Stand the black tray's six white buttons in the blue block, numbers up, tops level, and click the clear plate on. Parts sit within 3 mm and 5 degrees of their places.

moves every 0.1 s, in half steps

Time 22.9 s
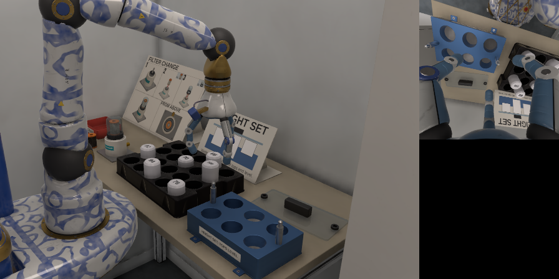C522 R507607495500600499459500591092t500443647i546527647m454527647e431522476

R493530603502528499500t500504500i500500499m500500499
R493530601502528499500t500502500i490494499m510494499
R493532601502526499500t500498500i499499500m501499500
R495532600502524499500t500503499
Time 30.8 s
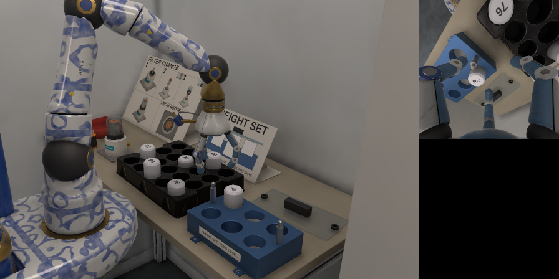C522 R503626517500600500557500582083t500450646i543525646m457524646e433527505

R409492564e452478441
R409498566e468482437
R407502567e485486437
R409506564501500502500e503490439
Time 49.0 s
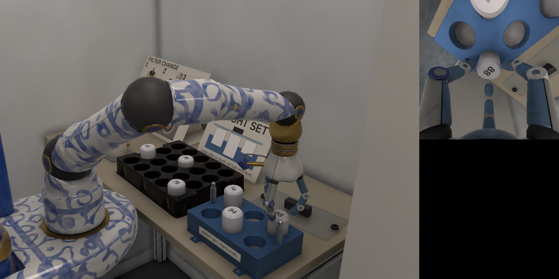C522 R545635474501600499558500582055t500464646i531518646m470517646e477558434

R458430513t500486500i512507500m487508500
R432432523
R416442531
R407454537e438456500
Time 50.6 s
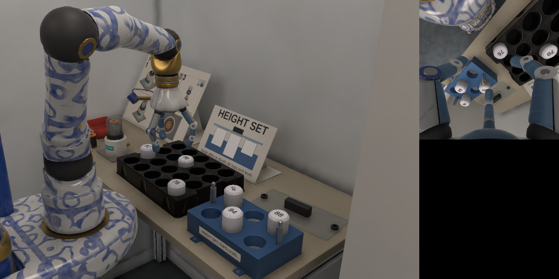C522 R476611516502600498558500582083t500451646i543525646m457525646e442531445

R430510588503500503500
R434514591
R440520597e482474594
R447524599
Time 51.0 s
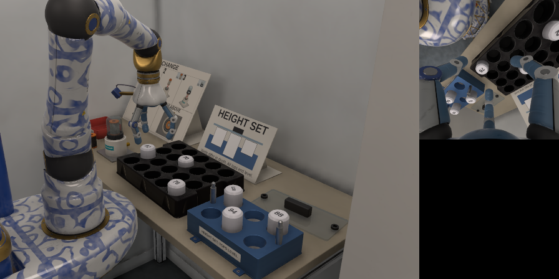C522 R462614535501600498558501582083t500451646i543525646m457525646e439525463

R457528601
R464532603
R473536606
R482540605
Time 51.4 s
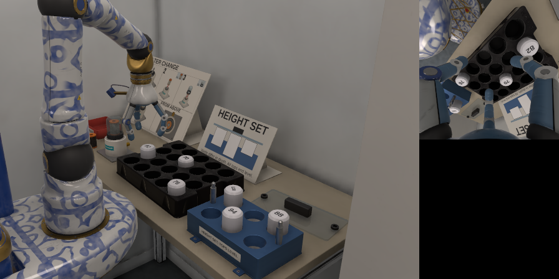C522 R454621556500600498558501582083t500451646i543525646m457525646e424523490

R489546602
R498552599
R504556584
R507552564
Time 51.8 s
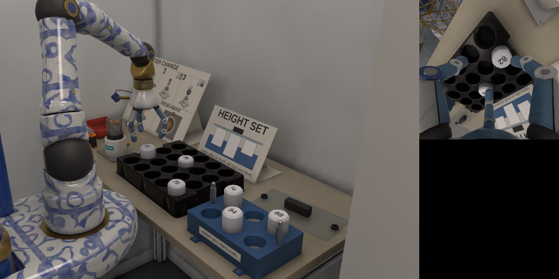C522 R453631576500600498558501582083t500451646i543525646m457525646e413532516

R505544537
R504534516
R502518506
hold
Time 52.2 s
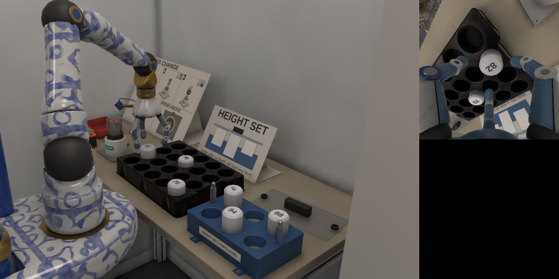C522 R454639581500600499557501582083t500451646i543525646m457525646e413536523

hold
hold
R500510500t500506500i495497500m505497500e495506508
R498522501t500511500i490495500m510494500
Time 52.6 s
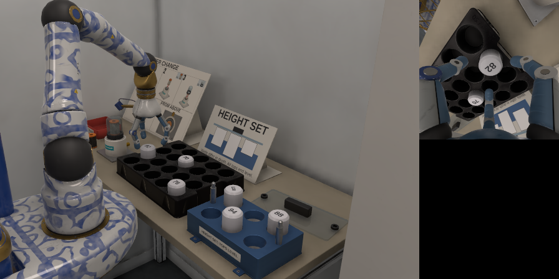C522 R454639581500600500557500582081t500452646i542524646m458524646e413536524

R497532503t500512500i489494500m511494500
R500532500t500512500i490494500m510494500
R500524500t500512500i490494500m510494500
R500514500t500502500i497498500m503498500
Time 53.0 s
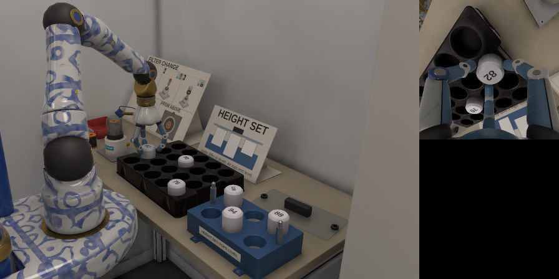C522 R454645582500600500557500582051t500468647i530517647m471517646e412538527

R500506500t500506498i491495497m508495498
Rt500511496i485492494m514492495
Rt500513496i483490494m516491494
Ri484491494
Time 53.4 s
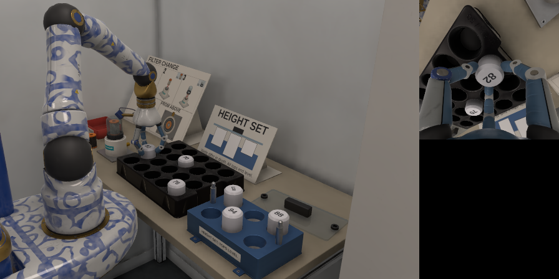C522 R454646582500600500557500582044t500470646i527515646m474515646e412539527

R500496500
R500484500
R500466500
R500444500
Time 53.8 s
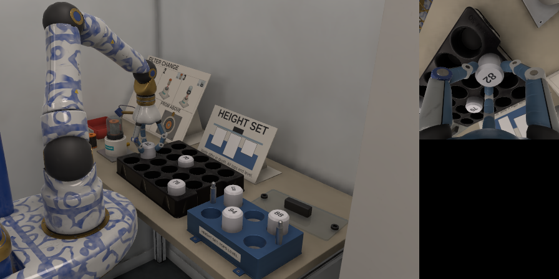C522 R453643582500600500557500582044t500471646i527515646m474515646e412537525

R501428497
R501426491
R501432480
R502440454e507468438
